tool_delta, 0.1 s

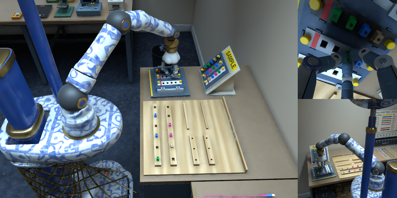R 112 894 1080, 2 100 -3, 100 -2 3, 7, tips 0 -9 146, 12 6 146, -11 6 146. Base. Camera 962, -1 71 70, 100 1 0

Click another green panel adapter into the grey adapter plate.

R500500508500500500493t500511494i481492489m519491489 B500500500
